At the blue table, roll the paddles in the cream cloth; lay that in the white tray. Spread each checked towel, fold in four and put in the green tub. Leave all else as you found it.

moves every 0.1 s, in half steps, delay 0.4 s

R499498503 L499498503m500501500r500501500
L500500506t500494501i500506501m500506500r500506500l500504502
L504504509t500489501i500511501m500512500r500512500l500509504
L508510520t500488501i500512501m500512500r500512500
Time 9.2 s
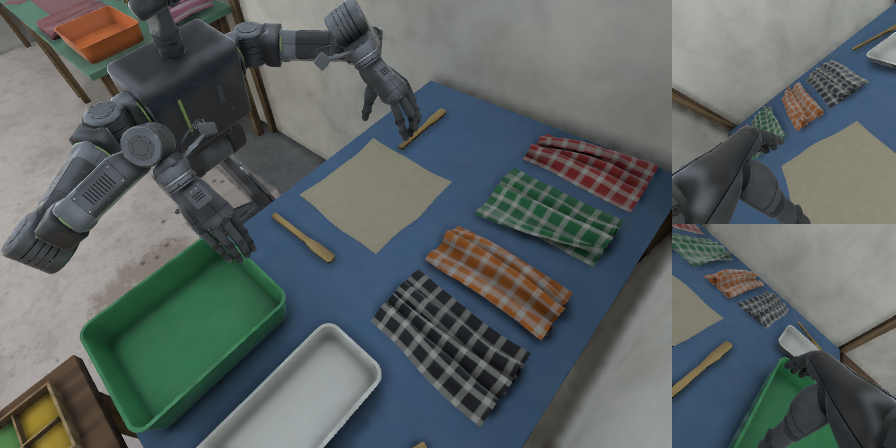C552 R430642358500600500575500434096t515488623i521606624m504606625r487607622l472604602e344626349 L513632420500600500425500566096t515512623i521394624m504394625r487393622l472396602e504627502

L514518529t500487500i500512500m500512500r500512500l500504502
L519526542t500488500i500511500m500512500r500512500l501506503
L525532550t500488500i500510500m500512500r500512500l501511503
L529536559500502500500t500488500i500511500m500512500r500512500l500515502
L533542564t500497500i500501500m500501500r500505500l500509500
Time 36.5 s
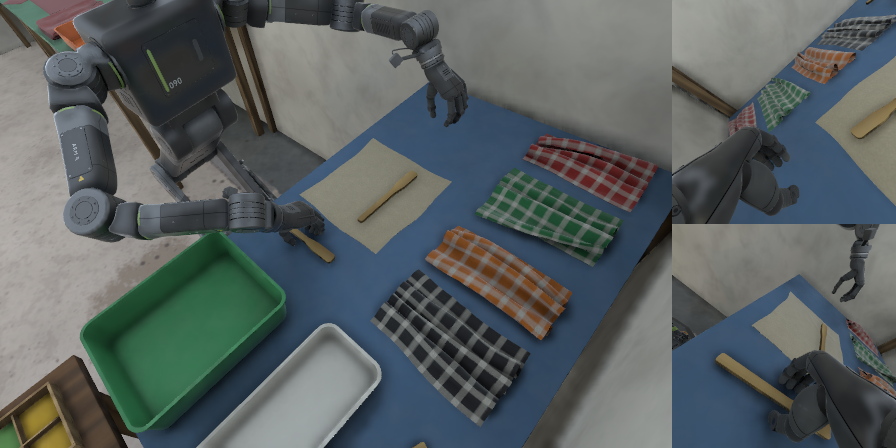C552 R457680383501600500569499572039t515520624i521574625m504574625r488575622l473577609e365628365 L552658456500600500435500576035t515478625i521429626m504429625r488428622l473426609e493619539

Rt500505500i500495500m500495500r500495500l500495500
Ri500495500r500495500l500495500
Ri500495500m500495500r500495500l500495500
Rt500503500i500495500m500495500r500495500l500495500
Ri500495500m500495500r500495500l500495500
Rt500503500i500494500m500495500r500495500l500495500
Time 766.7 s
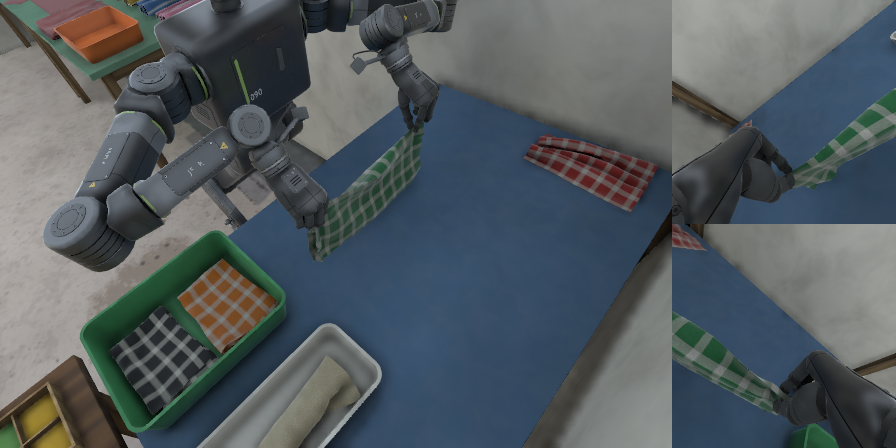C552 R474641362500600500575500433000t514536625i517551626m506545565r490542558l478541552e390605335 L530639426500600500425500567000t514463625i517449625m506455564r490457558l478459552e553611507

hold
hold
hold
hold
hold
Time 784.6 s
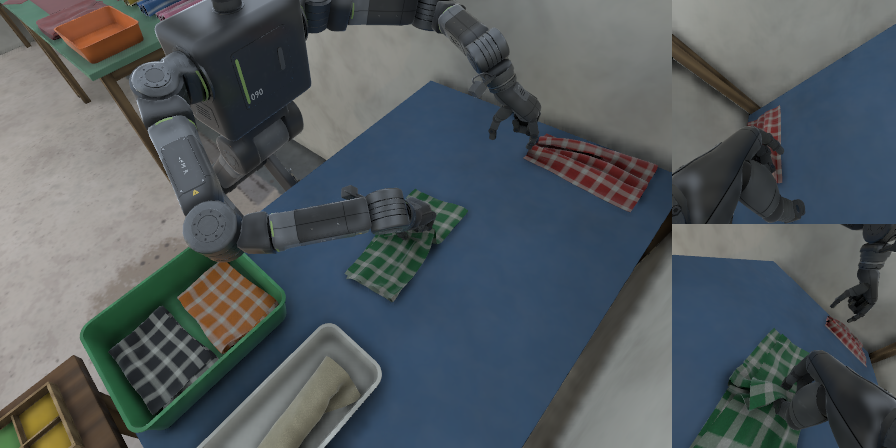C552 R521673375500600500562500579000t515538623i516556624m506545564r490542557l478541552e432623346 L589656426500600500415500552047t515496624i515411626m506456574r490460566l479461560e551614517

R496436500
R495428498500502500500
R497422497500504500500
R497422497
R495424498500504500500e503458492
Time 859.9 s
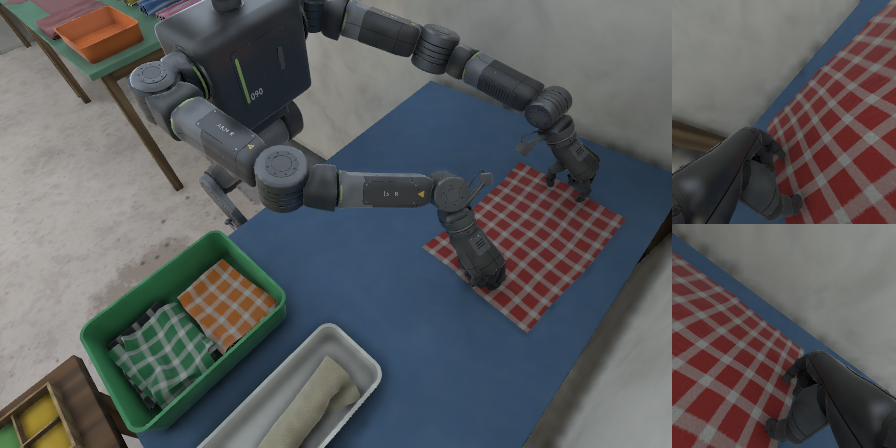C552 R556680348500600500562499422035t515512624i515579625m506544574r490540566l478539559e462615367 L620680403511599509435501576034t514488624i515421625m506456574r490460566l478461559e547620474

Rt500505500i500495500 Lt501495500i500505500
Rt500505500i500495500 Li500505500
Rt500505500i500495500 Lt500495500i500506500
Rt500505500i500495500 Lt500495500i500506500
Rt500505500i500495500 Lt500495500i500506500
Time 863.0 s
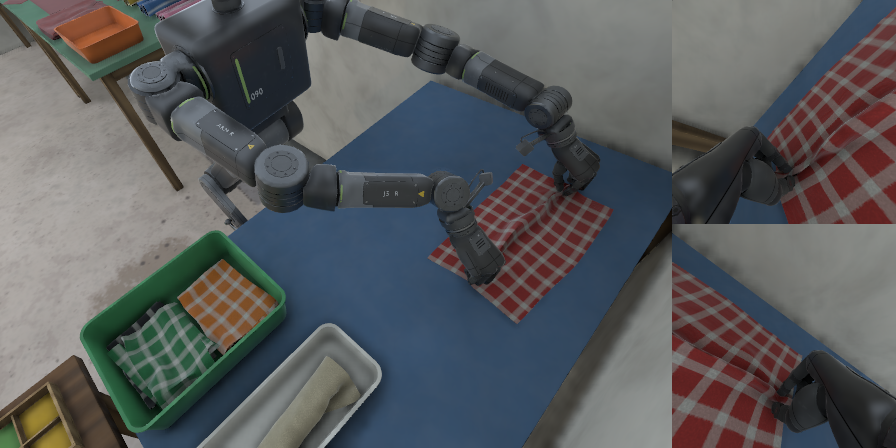C552 R556679348501600499562499422001t515532624i517551625m506544565r490542558l479541552e462615367 L620679403511599508435501576000t514464624i517450625m506455564r490459558l478459552e547620474

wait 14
R497496499 L496496502
R496490500 L496490502
R496480500 L494480502499500503500
R496470500500498500500e498480490 L494470502t501495499i501505498m500500501
R494460500 L494460502499500503500t501496499m500501502r500500501l500500501
R494456500 L493456503499500503500r500500502l500500502
R493454499i501493498 L492452501497500503500m500500502
R493452499501498502500 L492450501
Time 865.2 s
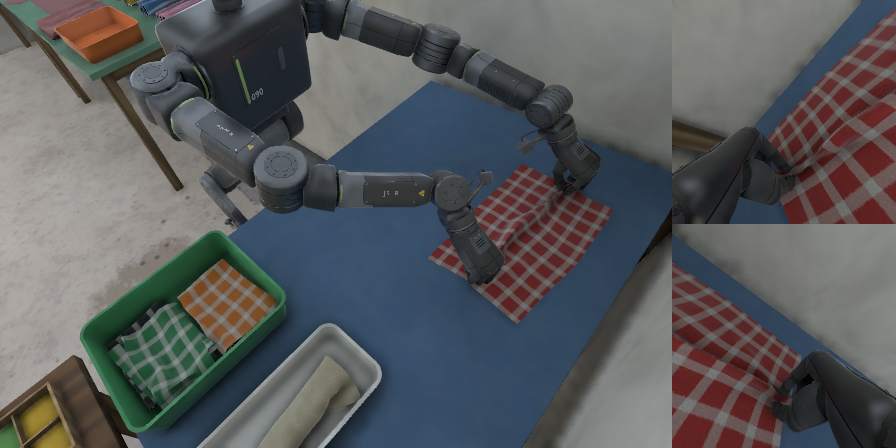C552 R556678348500600499562499422001t515532624i517551625m506544565r490542557l479541552e461614366 L620678403510599508435500576000t514464624i517450625m506455564r490458558l478459552e548619476

R489444500 L490444502497500503500
R486436502t501508498i501493498 L484434502r500501501
R479428502502498499500t501509498 L478424505497498503500e512470523
R474420500t501510498i501493497 L472420505497498503500m500501501e513466525
R468422500500498500500 L466422506498498505500
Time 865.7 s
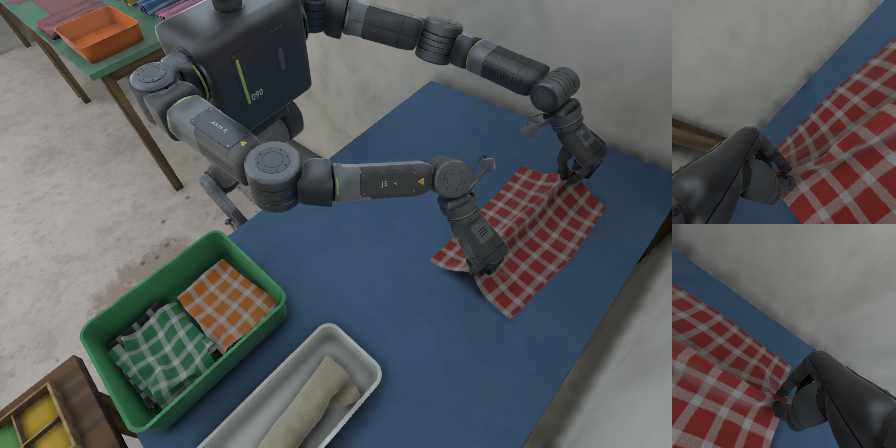C552 R555667348500600499564500423000t515533624i517548625m506544565r490542557l479541552e459608362 L619667403508599507435500576000t514465624i517450625m506456567r490458560l478459554e550615480

R464430502500498500500i501493497e471460471 L460430503496498506500
R456438503500496500500t501511497 L453438506496498506500
R446446501 L444446510495498504500
R436454503500496500500 L431452511495496504500
R427458502500494500500 L420456511495496504500
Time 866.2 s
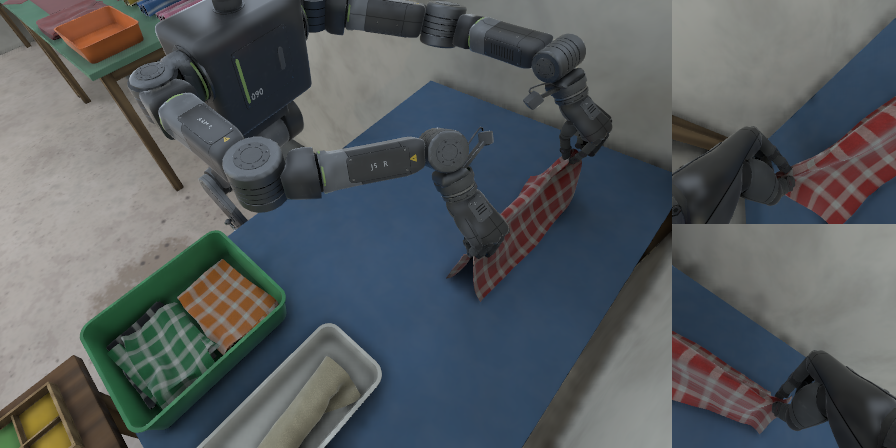C552 R550650348500600500565500424000t514533625i517547624m506544565r490542557l479541552e453599355 L613650404505600504434500575000t514465624i517450625m506457568r490459560l478459554e553608487

R422468506501494502500 L415468514498496505500
R422476506501494502500 L415478514t501495499
R424488505 L419488514501496502500i501506498m500499499r500499499
R426494505501496502500e440496471 L418494512t501494498i501507498l501500499
R427498506503496501500e439496473 L418496512501498502500t501493498i501508498m500499498r500499498e499498524
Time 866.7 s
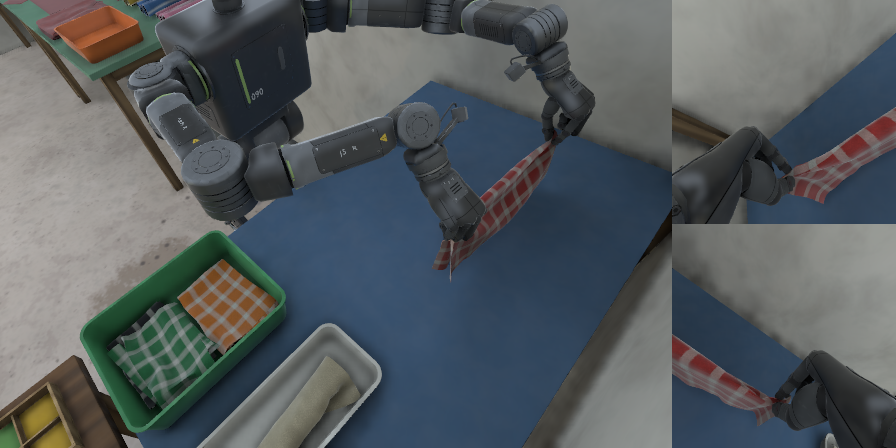C552 R536638349501600499568499426000t514533625i517547624m506544565r490542557l479541552e440593345 L598638406502600500432501573000t514465624i517450625m506457568r490459560l478459554e554607498

R427498506502496499500e438498476 L419498514501498502500m500500498l500500499
R425498507500496500500e437502478 L419496514501496502500l500500499
R425500507e439498482 L417500515m500500499r499500499
R428498508501498502500e439502484 L420498516500498500500m500500499
R430498509501498502500e443502487 L424498516500498500500
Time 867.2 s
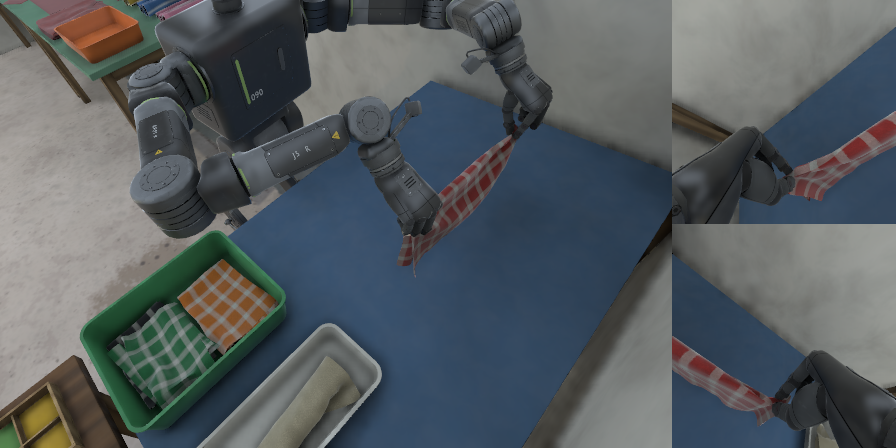C552 R518636351500600500570500429000t514533625i517547624m506544565r490542557l479541552e425593338 L578636410500600500430500572000t514465625i517451625m506455566r490458559l479459553e554607505

R434500512501496502500e446502490 L430500518501496502500t501493498i501506498
R439498514 L432498519i501507498
R442500517 L436498522500498500500t501492498
R443502519500498500500 L436500524500498500500t501493498i501505498
R443504519500496500500 L438502523t501494499m500500502r500500501l500500501
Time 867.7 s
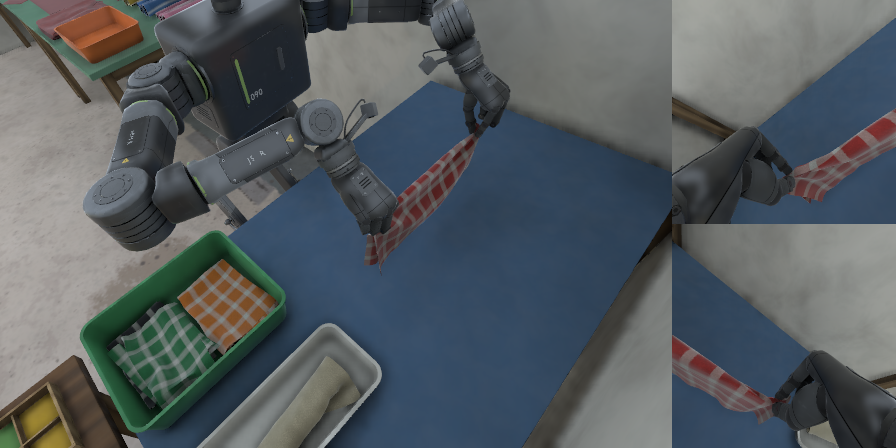C552 R501636353500600500572500430000t514533625i517547624m506544565r490542557l479541552e410593335 L559636414500600500428500570000t514465624i517451625m506456565r490458558l478459553e553608507

R443506519 L437506526501498502500
R444508521 L437508526500498500500m500500502r500500502
R448508521500498500500 L442508526500496500500l501500501
R454506519 L449508523m500500501
R461506516501496502500 L456506520
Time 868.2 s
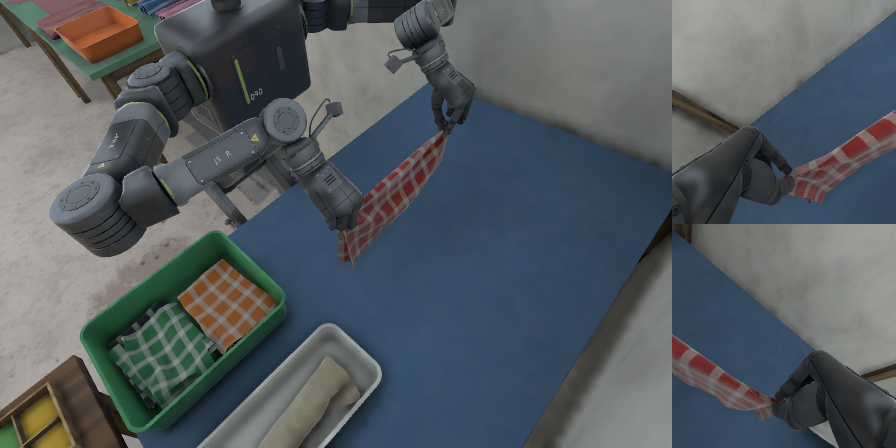C552 R487637357500600499574499432000t514533625i517547624m506544565r490542557l479541552e399594334 L544637419500600500427500568000t514465625i517450625m506456566r490458558l478459553e553609508

R470504512 L467504516
R480502510 L479502511e501496497
Re494492500 L490502506
R497500503
hold
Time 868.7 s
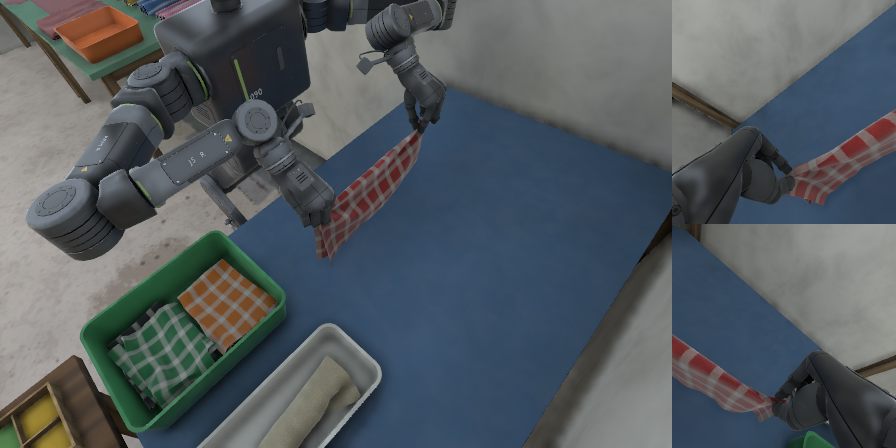C552 R476639362500600499575500434000t514533625i517547624m506544565r490542557l479541552e391595334 L532639425500600499425501567000t514465625i517450625m506456568r490458560l479459554e553610507

hold
hold
hold
hold
R501498502 L501498502
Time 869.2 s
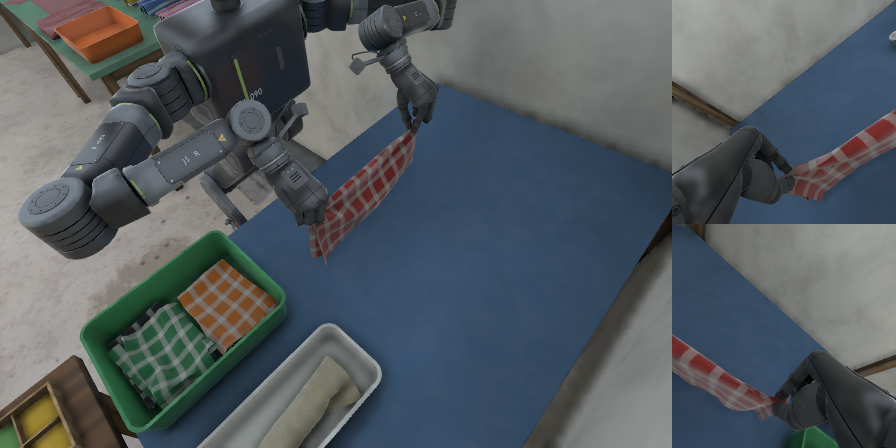C552 R474640363500600500575500434000t514533625i517547624m506544565r490542557l479541552e390594334 L530640426500600500425500567000t514465625i517450625m506456568r490458560l479459554e553610508

hold
hold
R500498500 L501498502
hold
R500498500499500498500
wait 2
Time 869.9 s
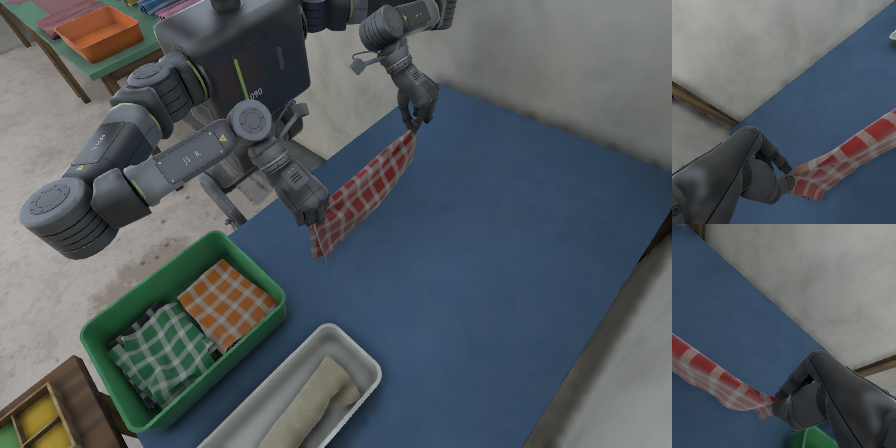C552 R474640362499600500575500434000t514533625i517547624m506544565r490542557l479541552e390594334 L530640426500600500426500567000t514465625i517450625m506456568r490458560l479459554e553610508

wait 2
R503508497 L506508498
R511518489 L512518493
R522530480 L524530484
R532536472 L532536474
R545542462503500503500 L543542463503500503500
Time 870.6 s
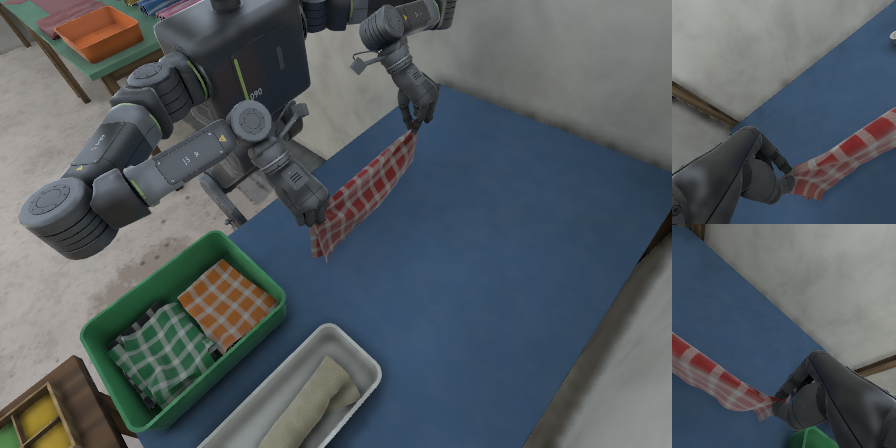C552 R475640362500600499575499434000t514533625i517547624m506544565r490542557l479541552e390595334 L530640426500600500426500567000t514465625i517450625m506456568r490458560l479459554e553610508

R554546454507500506500 L554548454505498507500
R560550447508500510500 L561552449508498510500
R562556446512500512500e552514500 L562556446512500512500
R560560447513500516500 L560560447513500516500e499512451
R559562450516500517500 L559564450514500518500t501494498i501507498
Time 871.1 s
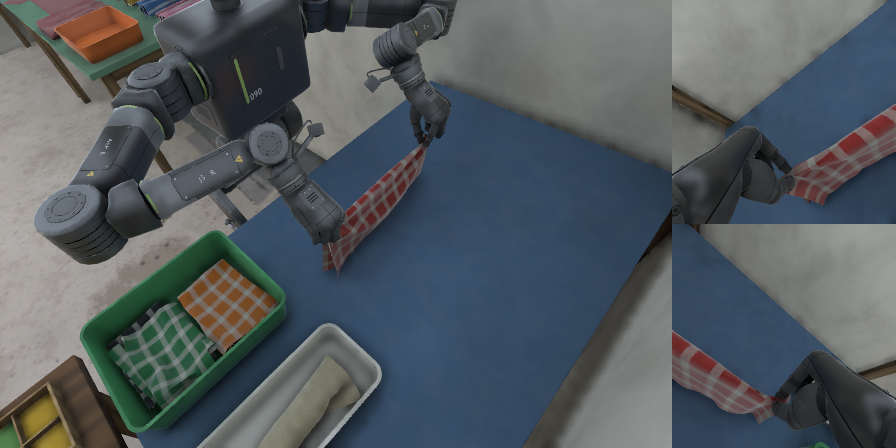C552 R483649354498600502575503434000t514533625i517547624m506544565r490542557l479541552e394599334 L539649419498600502425497566000t514465625i517450625m506456568r490458560l479459554e552614506

R553562454516500517500 L554562454514500518500t501493498m500500499r500500499
R546562459516500517500 L548562459517500519500i501508497l500500499
R539554464515500520500 L539554464517500519500t501491497i501508497m500500498r500500498
R537546469514500518500 L535548470516500517500l500500498
R528536478513500516500 L528536478512500514500m500500498
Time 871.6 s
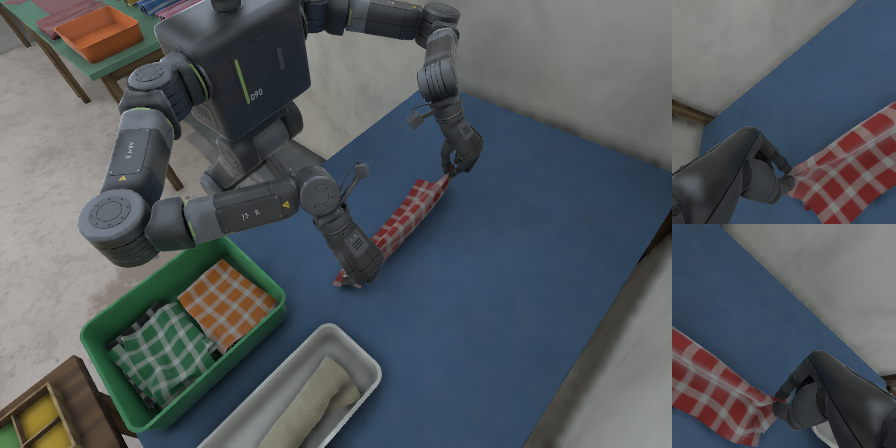C552 R497665342484598514573521435000t514533625i517547624m506544565r490542557l479541552e409603335 L553665406484598514427479565000t514465625i517450625m506456567r490458560l479459554e551618494

R519528483511500511500 L519528483509500511500r500499499
R511516491508500508500 L511516489508500508500t501493498i501506498l501500500
R507508495504500505500 L506510493504500505500t501494498i501505498m500500502r500500501l501500501
R503502497 Lr500501502l501500502
Lt501492498i501505498m500500502
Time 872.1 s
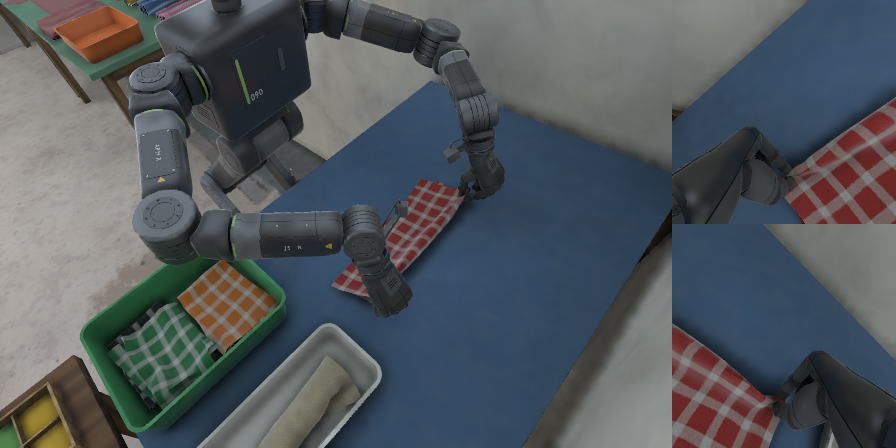C552 R505676335470592526569539439000t514533625i517547624m506544565r490542557l479541552e423608339 L561676399471592526431461561000t514465625i517451625m506456565r490458558l478459552e549621481

Lm500500502
R499498503 Lr500500501
hold
hold
R496472502492500492500 L499472503495500493500
R496444502488500486500 L499444503488500486500
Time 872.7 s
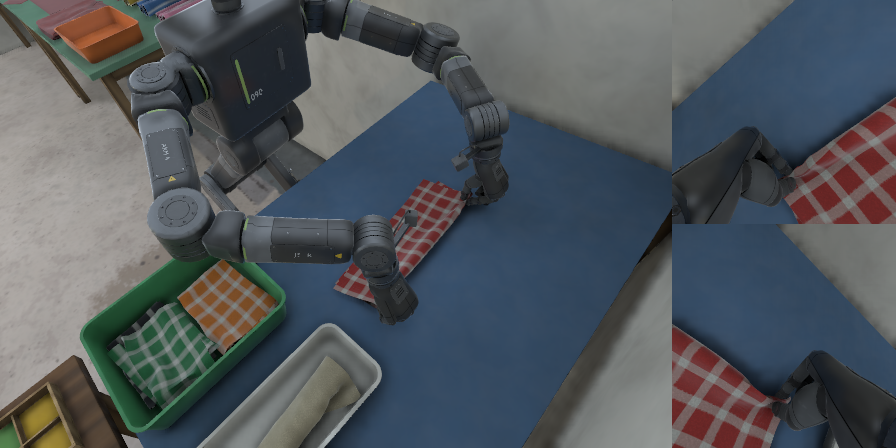C552 R506677334468591528568542440000t514533625i517547624m506544565r490542557l479541552e426609340 L562677398469591528432458560000t515467625i517453624m506456568r490458560l479459554e548621478

R500410500480500478500e460458482 L502410499480500478500
R505398496479500474500e465452484 L505396496479500474500
R514390488479500474500 L514390488479500474500
R522396480479500476500 L522396480479500476500e511458506
R532404474483500479500 L533406471481500480500e508460492
R538418467486500482500 L540416466484500483500e504464483
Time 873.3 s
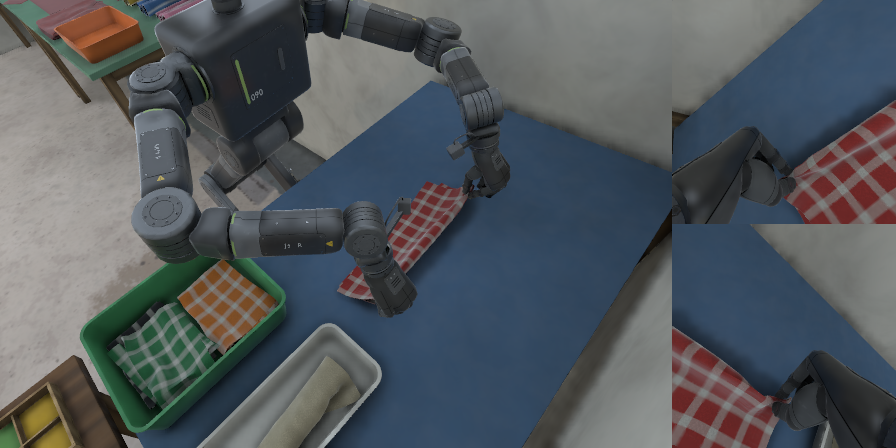C552 R507666334478596519572529437000t514533625i517547624m506544565r490542557l479541552e419603337 L562666398478596519428471564000t515467625i517453624m506456568r490458560l479459554e551616484

R546436464488500486500 L545436462488500486500e499474472
R547452461489500489500 L544452460491500489500
R542472465492500492500 L541474464492500492500
R535486468 L535488470
R524498479 L525498481
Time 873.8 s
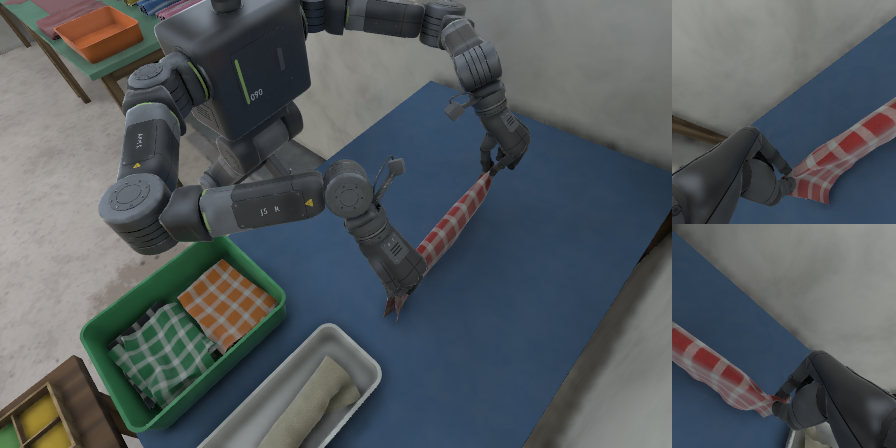C552 R514644327496600504575506434000t514533625i517547624m506544565r490542557l479541552e419595336 L570643391496600504425494566000t515467625i517453624m506456568r490458560l479459554e552608483

R513502490 L513502490
R504502498
hold
hold
hold
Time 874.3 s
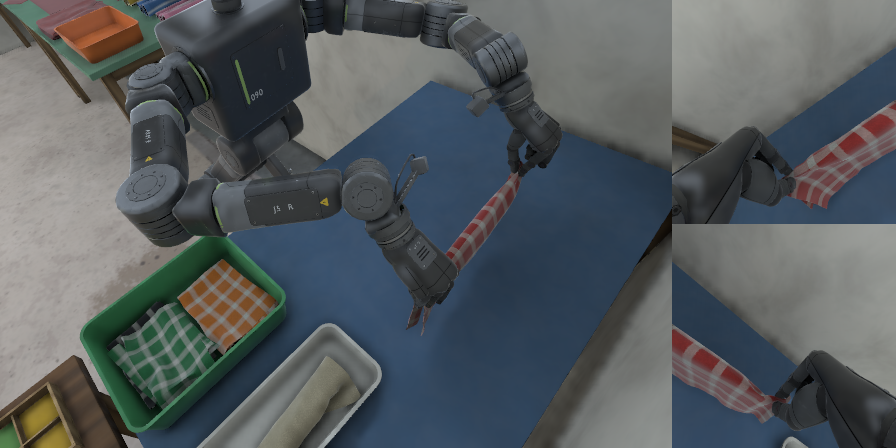C552 R523639319500600500575500434000t514533625i517547624m506544565r490542557l479541552e425595338 L579639383500600500425500566000t515467625i517453624m506456568r490458560l479459554e551606477

R498498501
hold
hold
hold
hold
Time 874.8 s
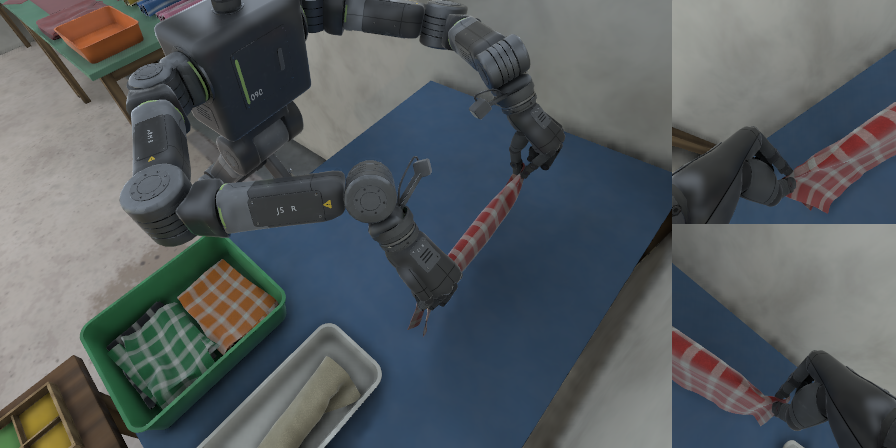C552 R524640319500600500575499434000t514533625i517547624m506544565r490542557l479541552e425595338 L580640383500600500425500566000t515467625i517453624m506456568r490458560l479459554e551606477

hold
hold
hold
hold
hold
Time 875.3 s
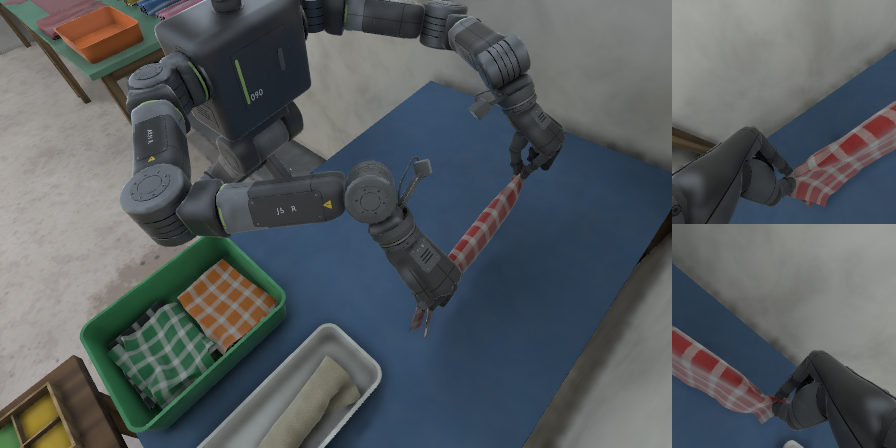C552 R524640319500600500575500434000t514533625i517547624m506544565r490542557l479541552e425595338 L580640383500600500425500566000t515467625i517453624m506456568r490458560l479459554e551606477

hold
hold
hold
hold
hold
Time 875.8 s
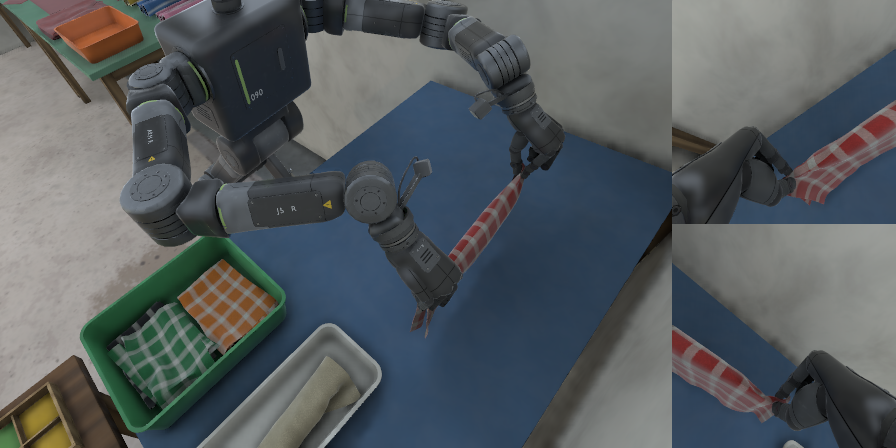C552 R524640319500600500575500434000t514533625i517547624m506544565r490542557l479541552e425595338 L580640383500600500425500566000t515467625i517453624m506456568r490458560l479459554e551606477

hold
hold
hold
hold
hold
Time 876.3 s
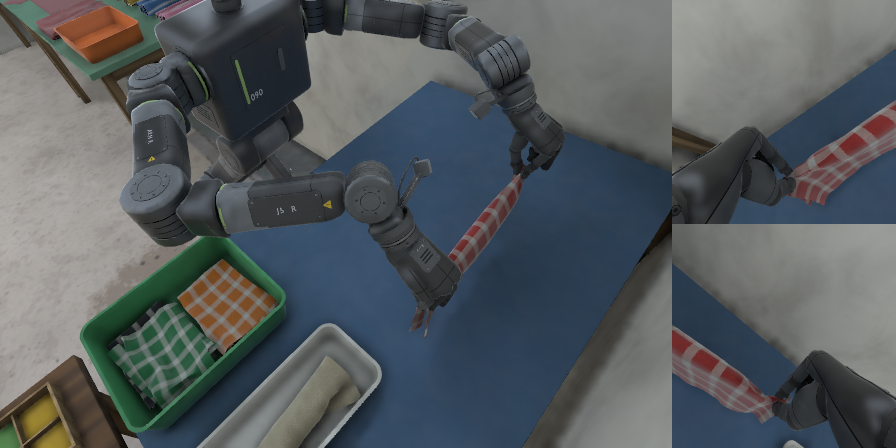C552 R524640319500600500575500434000t514533625i517547624m506544565r490542557l479541552e425595338 L580640383500600500425500566000t515467625i517453624m506456568r490458560l479459554e551606477

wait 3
R492506508 L492506506
R486516514 L485516511
R475528523 L474528521
R467534529 L465534530
R453542539497500497500e456516488 L454542541498500496500
R444548547496500495500e447518487 L444548549496500495500
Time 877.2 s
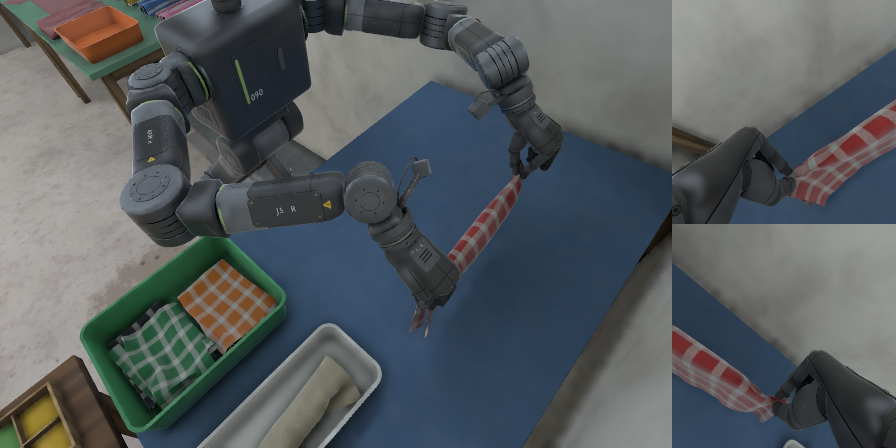C552 R523641320500600500575500434000t514533625i517547624m506544565r490542557l479541552e424596338 L578641383500600500425500566000t515467625i517453624m506456568r490458560l479459554e551607478

R438552554494500492500 L438552554492500492500
R437556556491500489500 L435556557492500490500
R437562556488500488500 L436562555488500488500e494536565
R440566553488500486500 L442566552488500486500
R446566546488500486500 L446566546488500486500
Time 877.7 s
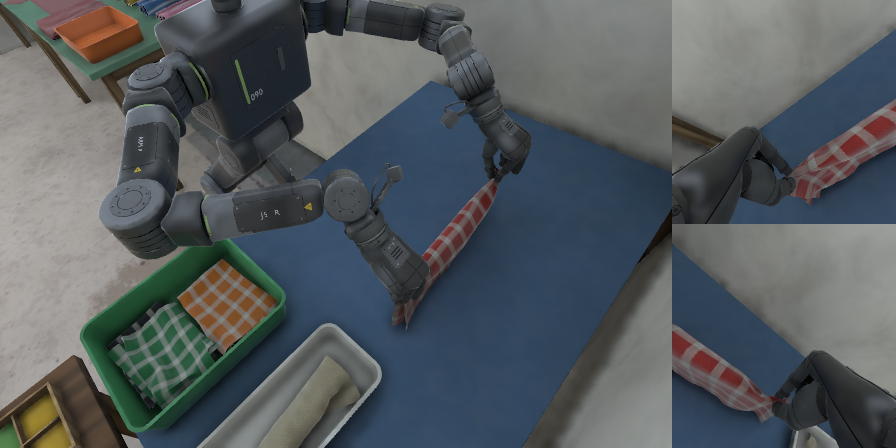C552 R512652329503600497575495434000t514533625i517547624m506544565r490542557l479541552e413600335 L568652393503600497425505566000t515467625i517453624m506456568r490458560l479459554e552615490

R450562542488500486500 L450562542488500486500
R457556537487500484500e466540507 L457556537487500484500
R462548533487500484500 L464548532487500484500
R471536525488500488500 L471538525488500488500
R479528517492500490500 L478528520492500490500
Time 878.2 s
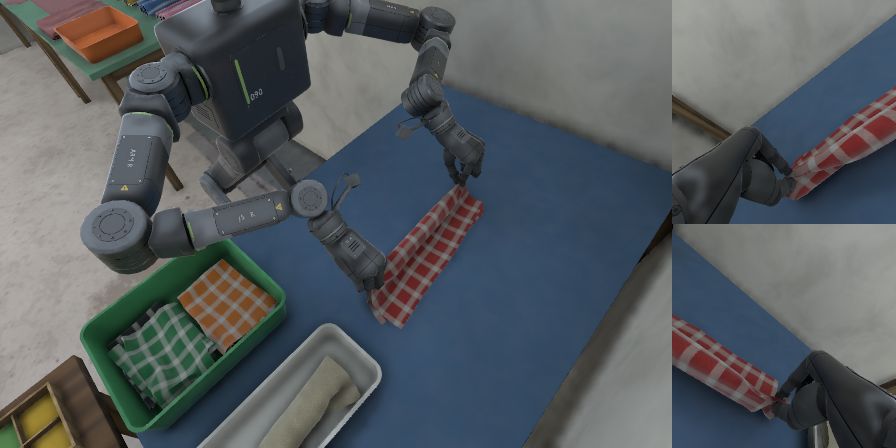C552 R499667341515598486573480435000t514533625i517547624m506544565r490542557l479541552e400611335 L554668405515598487427520565000t515467625i517452624m506456568r490458560l479459554e549625504

R488518512495500493500 L486518512495500493500
R490510508496500495500 L490510508496500495500
R495504504
hold
hold
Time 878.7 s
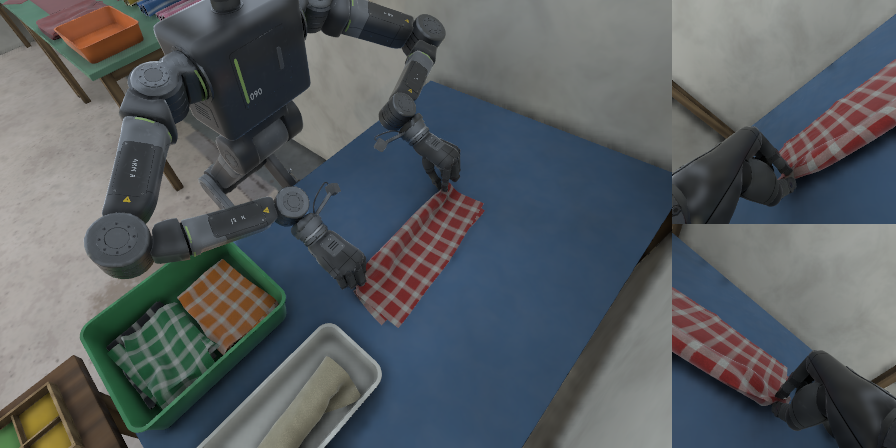C552 R492676346525594478571467437000t514533625i517547624m506544565r490542557l479541552e395618337 L548677410525594478429533563000t515467625i517452624m506456568r490458560l479459554e545632511

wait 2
R499498503501500502500t501508498i501497499r500500501l500500501 L498498501503500501500t501494499i500501500l501500501
R499498503504500505500t501495500i499513503m500500504r500499504l500500502 L499498503504500505500t500507500i498485503m500501503r500500502l501501502
R498496501508500508500t501481500i498531502m500500506l500499503 L499498503508500508500t501520500i498472503m500501505r500500503l500502503
R498496501508500510500t501476500i498535501m500500506r500499507l501498506 L499496503508500510500t500525500i498466501m500500505l500502503
R498496501509500511500m500500506 L498496501509500511500i499474498r500500502
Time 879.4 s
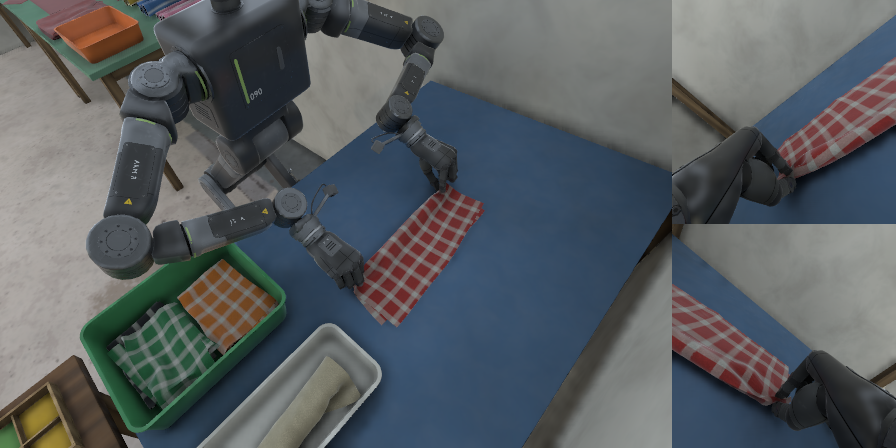C552 R492677347525594477570466438000t514533625i517547624m506544565r490542558l478541552e394619337 L548677410525594478429534562000t515467625i517452625m506456568r490458560l479459554e545632511

R497496503508500510500i499512498r500499503l501499503 L496496502508500510500t500510499i500485497r500500502l500500502
R497496503508500508500t500494499r500500501l500500501 L496496502508500508500t500503499i500494498
R499494503505500507500t500497499 L496494502505500507500r500501501
R498492501505500507500t500499500 L499492503505500507500r500501501
R498490501504500505500 L499492503504500505500
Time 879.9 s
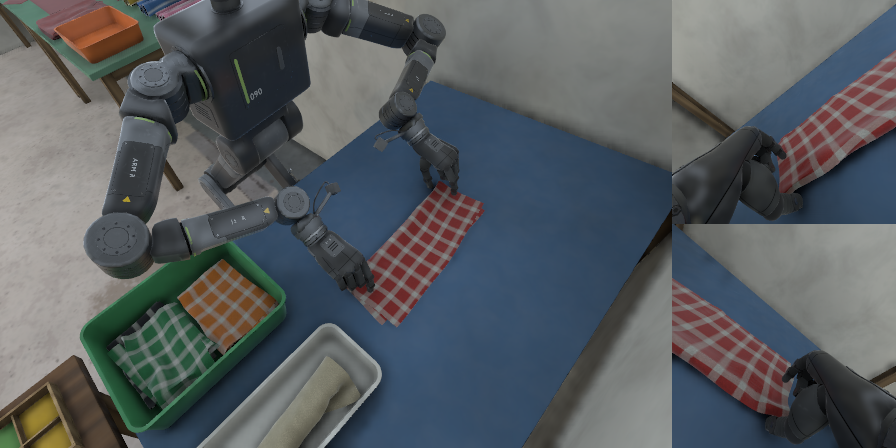C552 R491677347518597484573476436038t515510625i515583626m506544574r490540566l479539559e395617336 L547677411518597484427524564040t515491625i515416626m506456574r490458564l479462558e546630510

R498488501504500505500 L499490503504500505500e507486495
R499486503504498505500 L499486503504500505500
R501472502505496507500e504474494 L503472503505500507500
R501456502506492508500 L504458505508500508500
R503446503508490508500 L507450506508500508500
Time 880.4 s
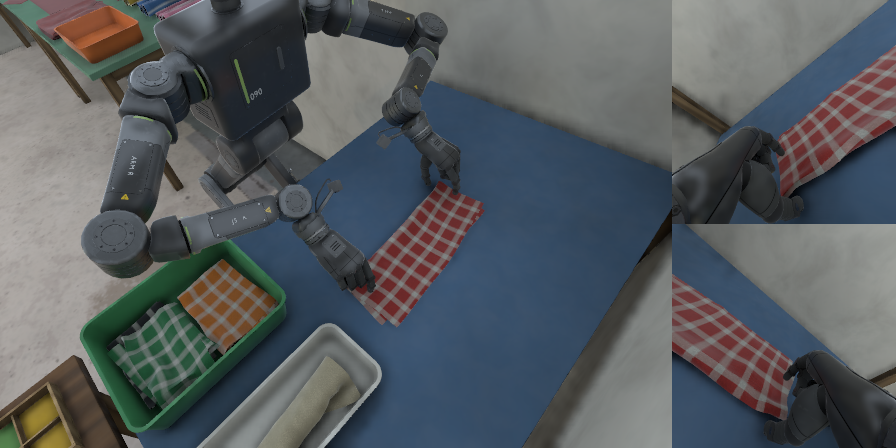C552 R491676347513598488574482435042t515508625i515585625m506544574r490540566l479539559e396615336 L547676411513598488426518565042t515492624i515414625m506456574r490459566l479461559e547629509

R502452504507490506500 L506452508507500506500
R501468502504494505500 L502468506504500505500
hold
hold
R499498503
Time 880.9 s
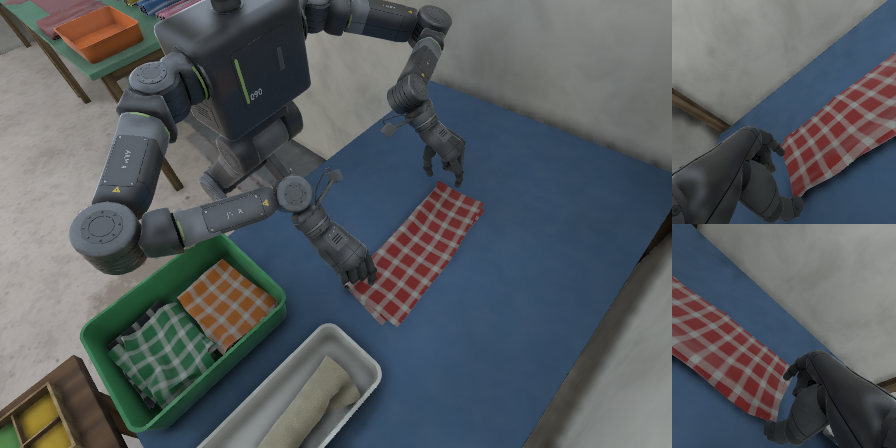C552 R491667348508599494578490439042t515508625i515585625m506544574r490540566l479539559e396608335 L548667412508600494425510566042t515492624i515414625m506456574r490459566l479461559e550623508

hold
R499498503500498500500 L501498502
R502496504500496500500 L504496505
R506496504500490500500 L509494507
R512492508500484500500 L513492510
R517490510501478502500 L518488512501498502500
R521488515501474502500 L522486512
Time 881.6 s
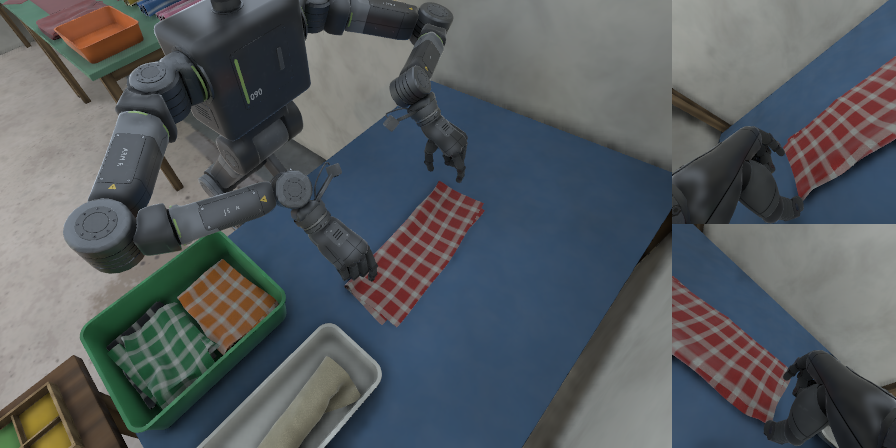C552 R492665348507600495580491440042t515508625i515585625m506544575r490540566l479539559e396607334 L548666413506600495425508566042t515492624i515414625m506456574r490459566l479461559e550622508

R526488515501468502500 L528484515501496502500
R528490516501464502500e516482498 L529486518501496502500
R529488518501462502500 L532484519501496502500e503480518
R530488520502462504500 L534484519503496501500
R533488521502460504500 L535484518503496501500
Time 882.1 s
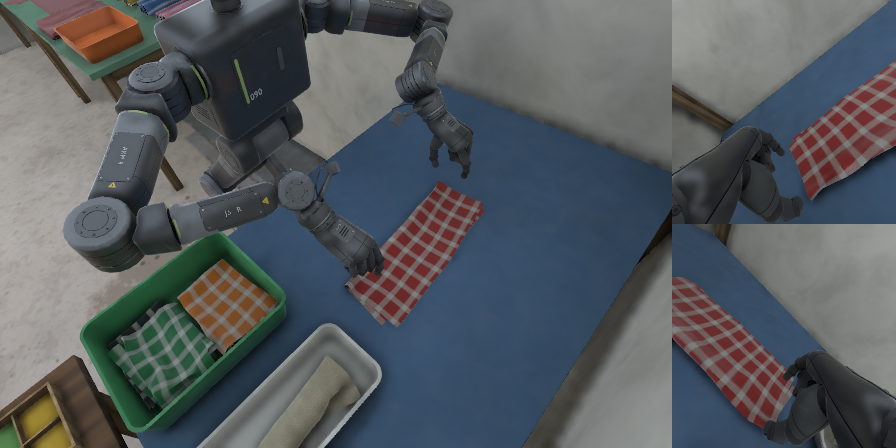C552 R496664350506600496588493454042t515508625i515585625m506544574r490540566l479539559e398605334 L553664415506600495425507565042t515492624i515414625m506456574r490459566l479461559e550620511

R533490521501460502500 L533486517503496503500
R529492518501462502500 L533488517
R528492516500464500500 L530488516501496502500
R527496517500466500500 L528490515501496502500
R527500517500466500500 L528490515501496502500
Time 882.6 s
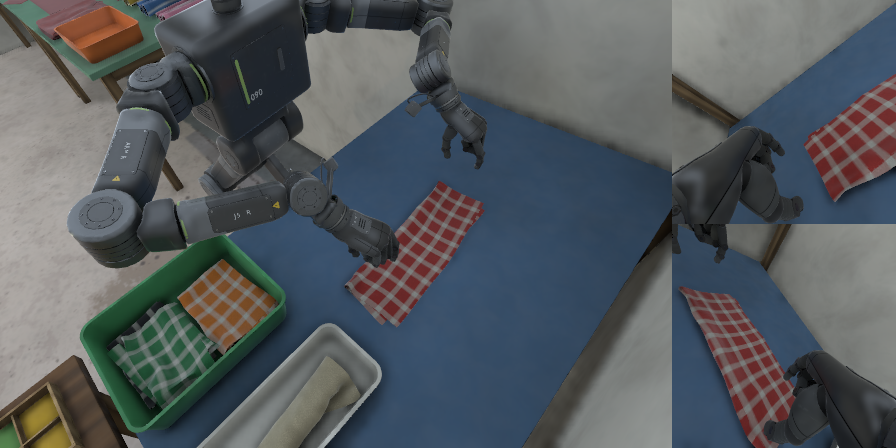C552 R503662355504600499599496484042t515508625i515585625m506544575r490540566l479539559e404601334 L561661419504600497422505563042t515492624i515414625m506456574r490459566l479461559e551616515

R527502517501466502500 L529492512501496502500
R529504518499466503500 L531494513
R530506520499464503500e545504510 L531494513500496500500
R530508520498462501500 L533492512500494500500
R532508519498460501500 L533492512503494501500
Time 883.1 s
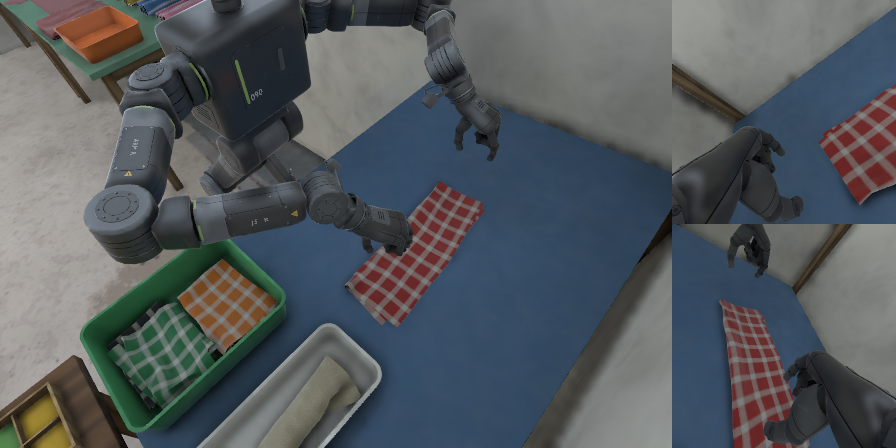C552 R511661359504600500599496514042t515508625i515585625m506544575r490540566l479539559e411600335 L568659422502600498420503560042t515492624i515414625m506456574r490459566l479461559e550614518

R530510520498462501500 L532494510503494501500
R532508519500464500500 L531494511
R529510518500464500500 L530494509500496500500
R527510517500466500500 L528494510500496500500
R524510516498470501500 L525494509500496500500
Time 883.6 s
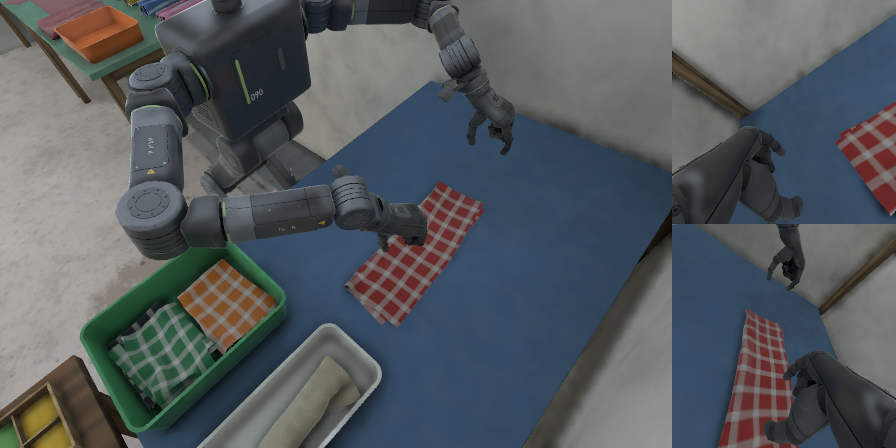C552 R519663363502600500590499544042t515508625i515585625m506544574r490540566l479539559e423604338 L577657425501600499418501557042t515492624i515414625m506456574r490459566l479461559e550613519

R521508513498474501500 L523494508500496500500
R518506512498478501500 L518494506500496500500
R512504508500482500500 L512496504
R507502506500488500500 L507496501500498500500
R503502503500494500500 L504496500
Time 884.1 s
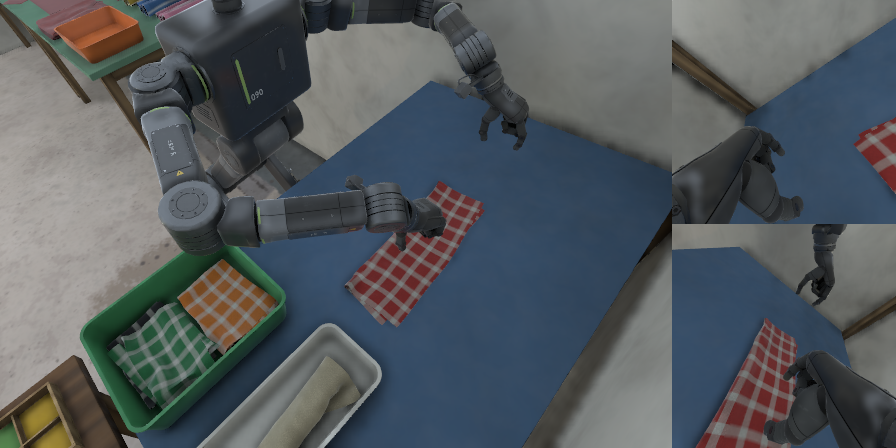C552 R526666367500600500574500567042t515508625i515585625m506544575r490540566l479539559e434609343 L584657427501600500416501554042t515492624i515414625m506456574r490459566l479461559e550612519

hold
hold
hold
hold
hold
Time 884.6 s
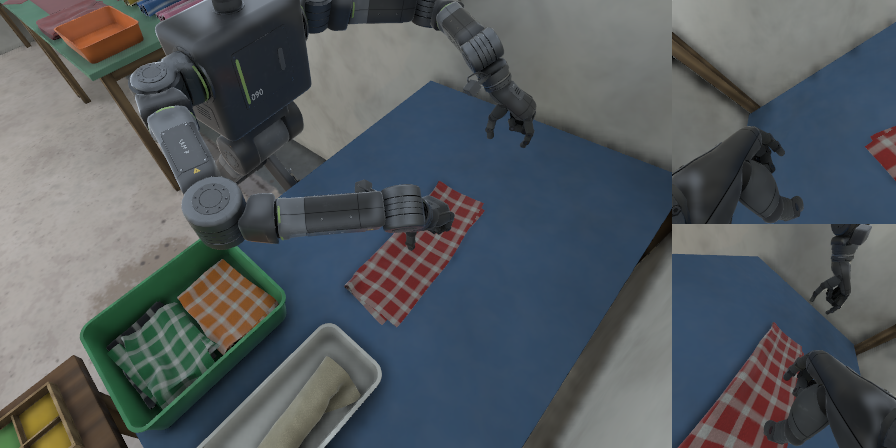C552 R529667369500600500566500575042t515508625i515585625m506544575r490540566l479539559e438610345 L587657428500600500415500552042t515492624i515414625m506456574r490459566l479461559e551612519

R495496498 L496496500
hold
L496496500
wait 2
R496506502
R497516503e503502503
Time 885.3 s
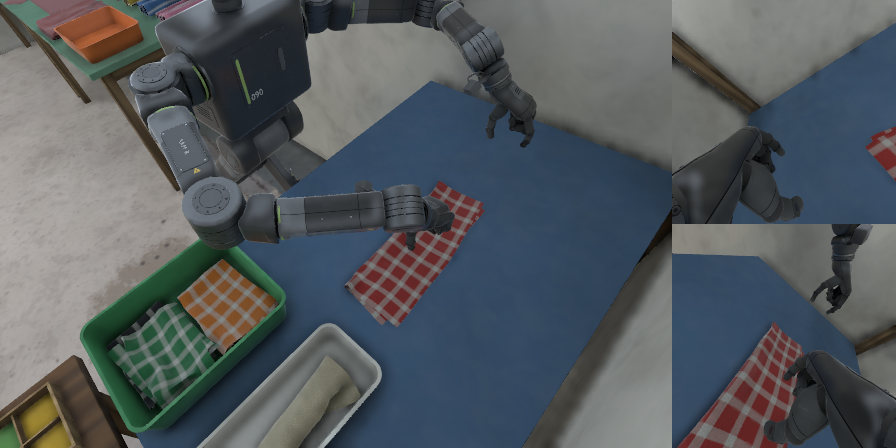C552 R529667369500600500566500575042t515508625i515585625m506544575r490540566l479539559e438610345 L587656428500600500415500552042t515492624i515414625m506456574r490459566l479461559e551612519

R495530504500498500500
R497534503
R495538504501498497500
R497532503
R496528502
R498520501500500500500
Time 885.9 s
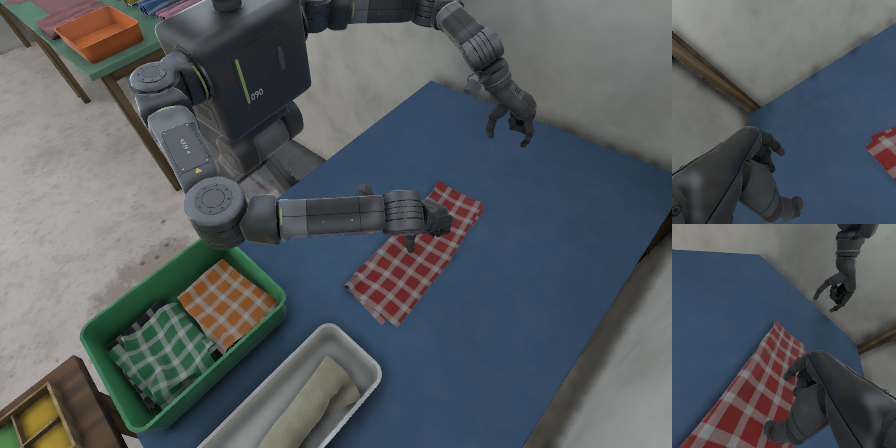C552 R528672370500600500566500575042t515508625i515585625m506544575r490540566l479539559e438612346 L587656428500600500415500552042t515492624i515414625m506456574r490459566l479461559e550612519

R498514501
R498508501
hold
Rt499501500
hold
